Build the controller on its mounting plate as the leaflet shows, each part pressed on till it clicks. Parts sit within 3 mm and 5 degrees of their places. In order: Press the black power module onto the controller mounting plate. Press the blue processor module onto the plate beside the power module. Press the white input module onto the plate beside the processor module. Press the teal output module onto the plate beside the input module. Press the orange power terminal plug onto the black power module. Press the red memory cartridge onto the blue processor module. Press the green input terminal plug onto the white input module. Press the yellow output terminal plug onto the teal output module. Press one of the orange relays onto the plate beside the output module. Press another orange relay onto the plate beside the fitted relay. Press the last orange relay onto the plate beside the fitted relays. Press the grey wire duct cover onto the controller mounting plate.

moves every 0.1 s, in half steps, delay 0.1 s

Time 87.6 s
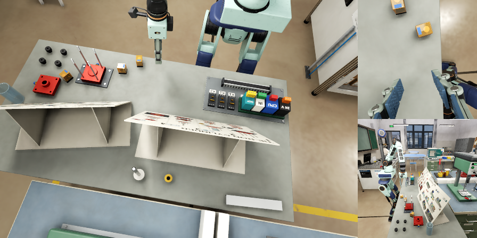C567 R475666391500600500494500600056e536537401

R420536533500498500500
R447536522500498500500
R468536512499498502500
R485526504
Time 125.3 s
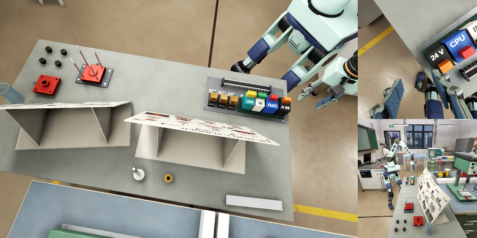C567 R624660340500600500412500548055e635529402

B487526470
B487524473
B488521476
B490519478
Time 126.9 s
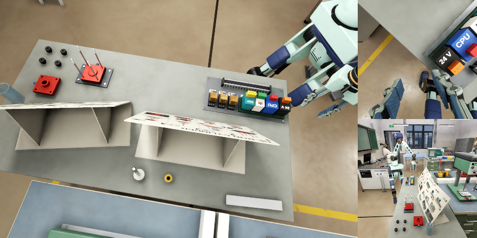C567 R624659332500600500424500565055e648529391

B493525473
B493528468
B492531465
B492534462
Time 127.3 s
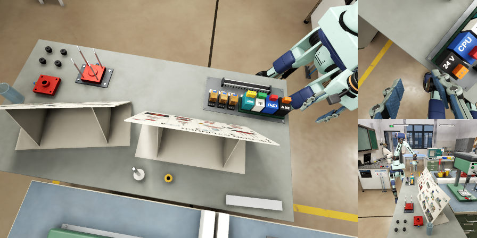C567 R622659327500600500430500571055e651529384

B491536460
B491537459
B491537459
B491537459
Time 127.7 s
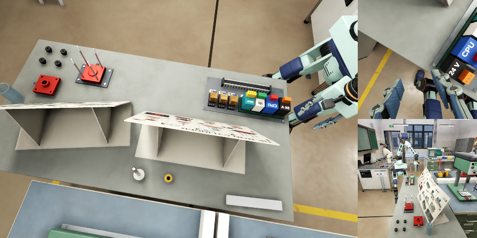C567 R618659321500600500439500579055e653529374

B491536460
B491535461
B492533463
B493530466
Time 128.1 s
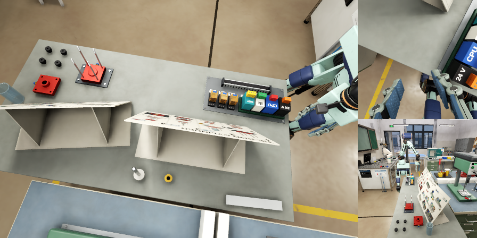C567 R613660315500600500449500586055e655529364

B493527470
B494523474
B495519478
B496515483
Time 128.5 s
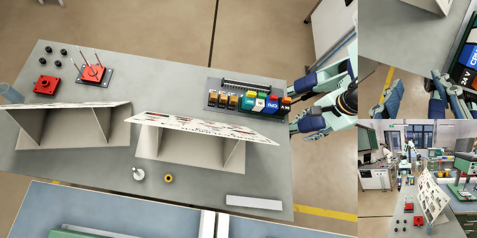C567 R609660312500600500457500590055e655529355

B497510489
B498506494
hold
hold
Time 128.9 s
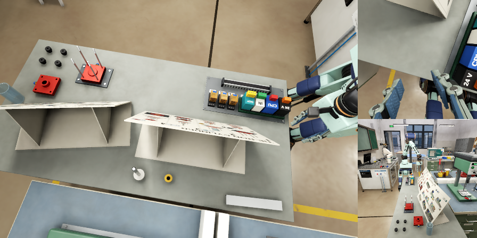C567 R608660310500600500460500592055e655529352

hold
R492500483500502500500
R481500463500506500500
R472502442500512500500
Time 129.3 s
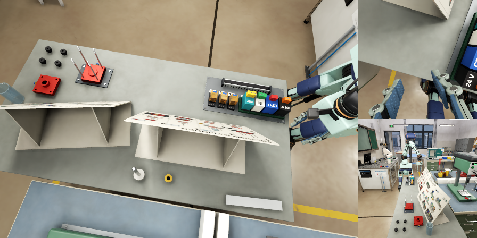C567 R607659308500600500461500592055e654529351

R464506425500518500500
R460508413500522500500
R458512409499524502500
R455516409499526502500
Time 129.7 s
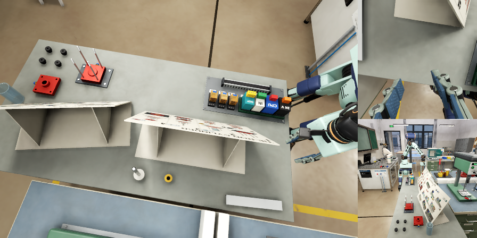C567 R599661291501600500474500597055e648536342

R457520410499528502500
R457526410501526503500
R459530411499524502500
R459538414498522503500
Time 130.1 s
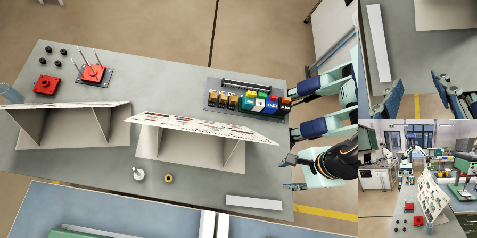C567 R590665271501600501494499600055e642550328

R461546423498518503500
R471552436499514502500
R478554454499510502500
R486546474
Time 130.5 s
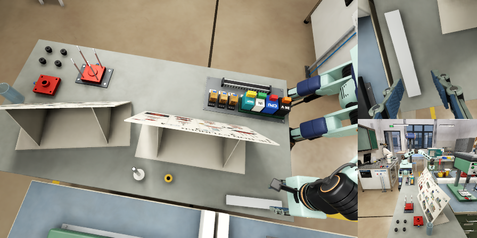C567 R582676255501600501507499600055e636570316

R493536488
R497518498
R500506500
hold
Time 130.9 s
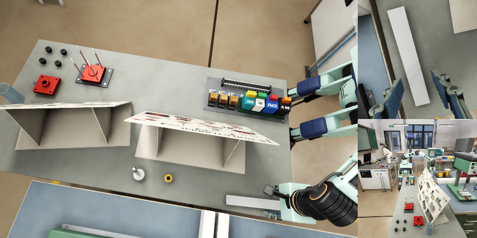C567 R581682253500600501508499600055e635579313

hold
R498518496
R496534492
R496538492
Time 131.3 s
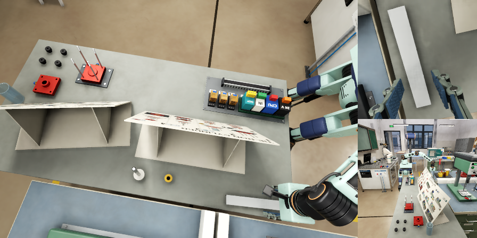C567 R581684253500600500508500600055e635580313

R498532496499500502500
R500518500
hold
hold
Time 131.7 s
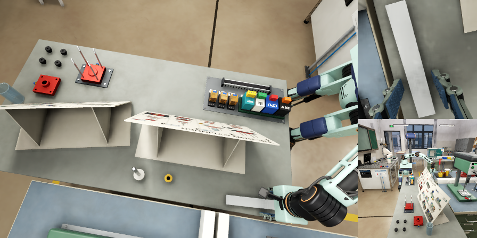C567 R580690252500600500508500600055e634585312

hold
hold
R500500500500500500460
R500500500500500500460
R500500500500500500460
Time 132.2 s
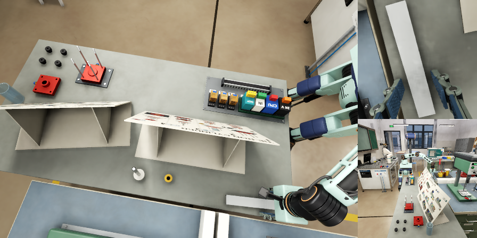C567 R580690252500600500508500600049e634584312

R500500500500500500460
R500500500500500500468
hold
hold
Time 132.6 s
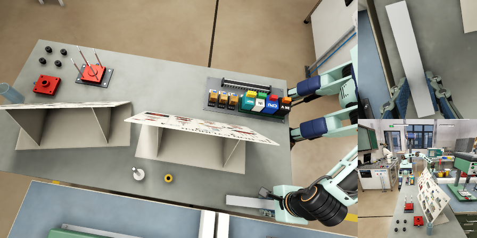C567 R580690252499600500508500600031e634584312

hold
R500488500
R500470500
R499442502
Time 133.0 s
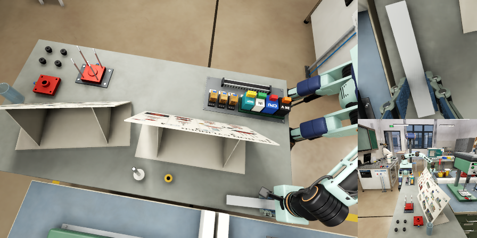C567 R580688252499600500508500600031e634584312

R501416503
R501398506
R502394508
R501394513
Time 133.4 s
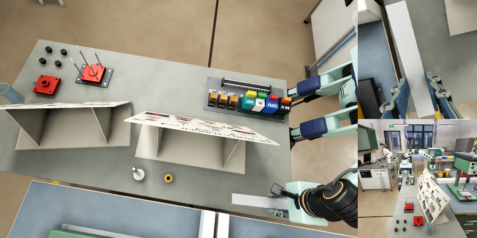C567 R580669253499600499508501600031e636573314

R500394517501502498500
R500392522
R499396526
R502398533
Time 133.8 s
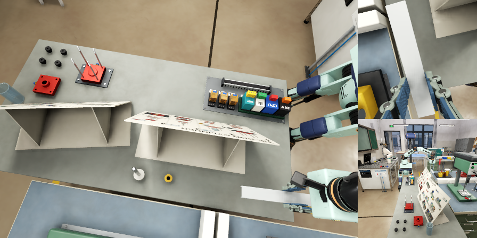C567 R580645257499600499509501600031e639561319

R502398540
R502408550
R502420564
R504442580501502498500
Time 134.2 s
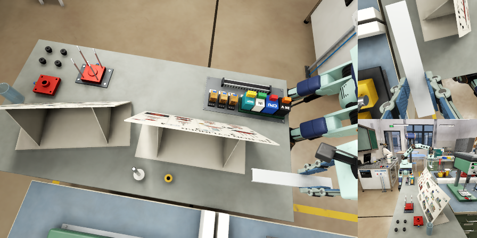C567 R581624267499600499509501600031e643550327

R505468593
R505488603
R503496609
R505500610501502498500
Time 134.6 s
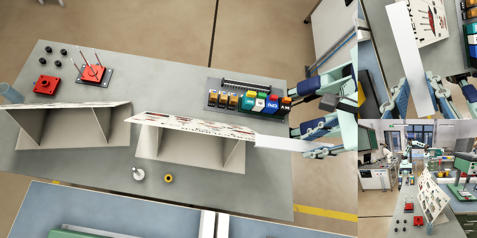C567 R582618291500600499510501600031e651534344

R505506610
R505510610503502499500
R505516610
R506522608501502498500
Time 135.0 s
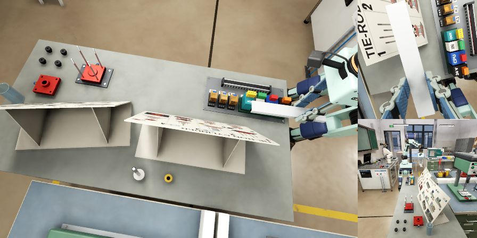C567 R583620312500600500511500599031e656528353

R507528604501504498500
R505536603
R504542602
R506550598
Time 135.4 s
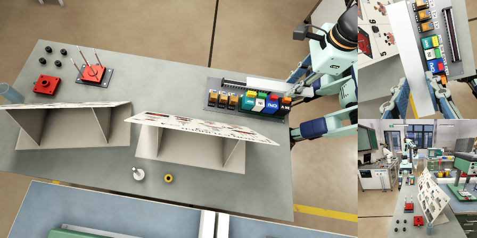C567 R584627335500600500513500599031e660524361

R505558593500502500500
R504564587
R504572583
R504578573
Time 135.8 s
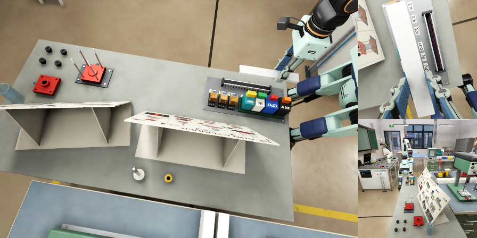C567 R585640355500600499514501599031e659524367

R506586567
R503590556
R503598546
R503596531
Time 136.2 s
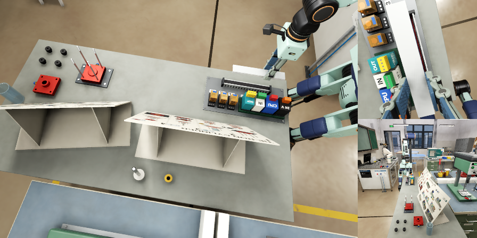C567 R586660369501600499514501599031e650528370

R500586517
R502570508
R501552503
R500532500
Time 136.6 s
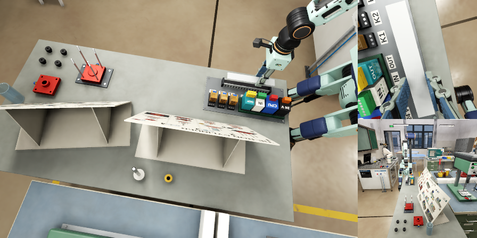C567 R586678372500600500514500599031e638536371

hold
R501502498
hold
hold
R497502498
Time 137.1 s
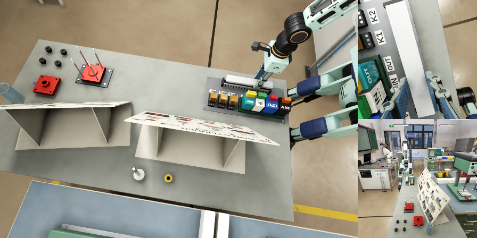C567 R586681372500600500514500599031e635538371

R495502497499500502500
R495502494498500503500
R496502495
R497504498501500506500
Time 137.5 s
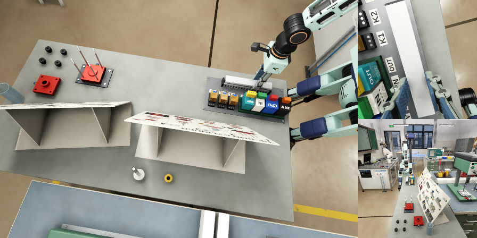C567 R585681371499600499514501599031e635538371

R496506499502500508500
R498508499502500508500
R501508498501500506500
R506508499
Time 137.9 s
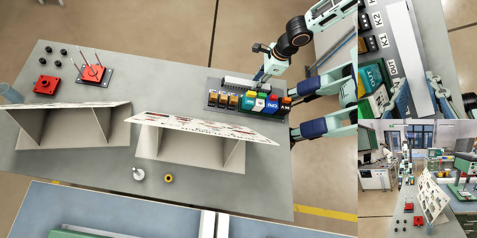C567 R584682371494600500514501599031e635538370

R506506499
R506504499498500496500
R500504500497500493500
R500508500500500493500
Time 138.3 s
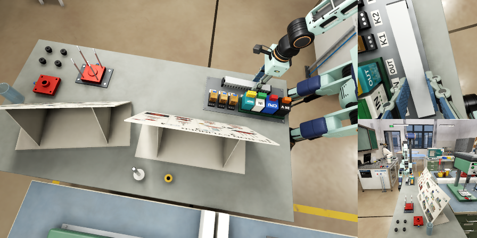C567 R585684371494600500514501599031e634539370

R500510500499500494500
R500516500
R500520500
R500524500
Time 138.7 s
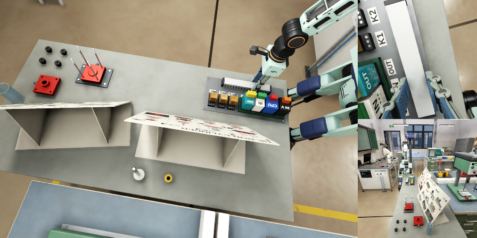C567 R585685371498600499514501599031e632541371

R501528498
hold
hold
R500512500
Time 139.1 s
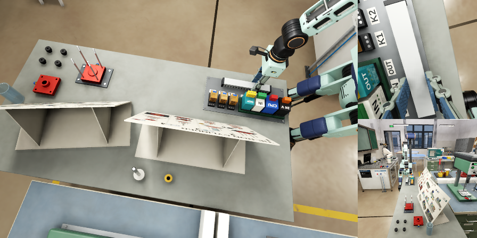C567 R585685371498600499514501599031e632541370

R500498500
R500494500
hold
hold
R500494500500500500513
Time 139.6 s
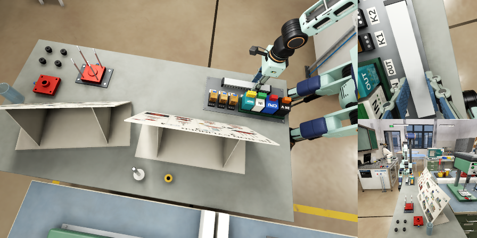C567 R585685371498600499514501599031e632541371

hold
hold
hold
R500492500
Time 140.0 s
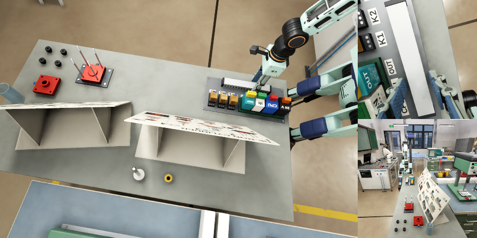C567 R585684371498600500514501599044e633540370

R501474498
R500450500
R502426501501500498500
R507414500
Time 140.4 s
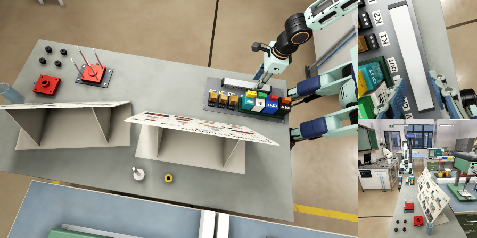C567 R585678371498600499514501599044e637537371

R510404500
R521404502
R529406503499500497500
R538420501
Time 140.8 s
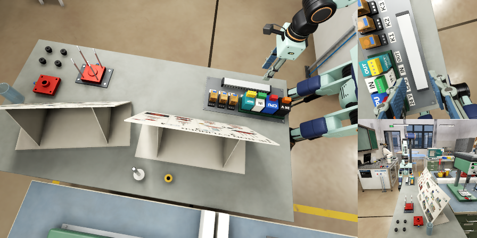C567 R587658371498600500514501599044e652527371

R543436500502500497500
R543456500
R538476501
R525492502
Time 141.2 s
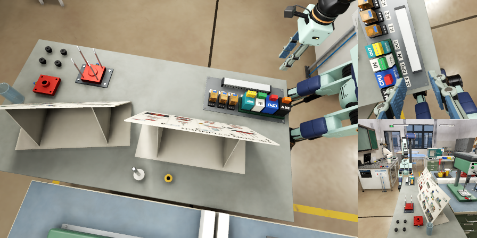C567 R596643371499600500514500599044e667521373

R510498500
hold
hold
hold
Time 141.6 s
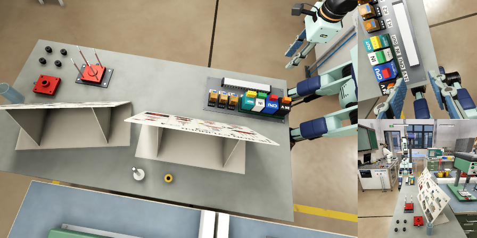C567 R600642371500600500514500599044e670520373

hold
hold
hold
hold
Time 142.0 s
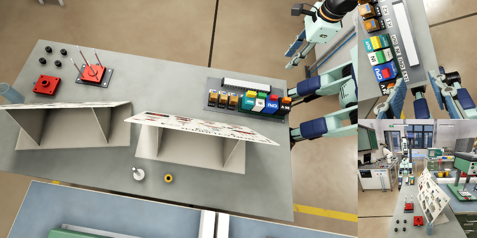C567 R600642371500600500514500599044e670520373

hold
hold
hold
hold
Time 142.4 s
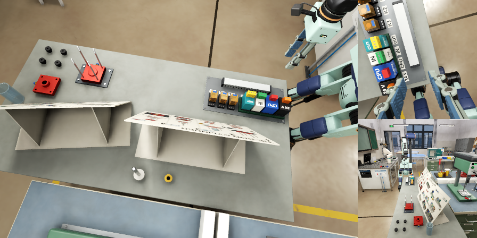C567 R600642371500600500514500599044e670520373

done
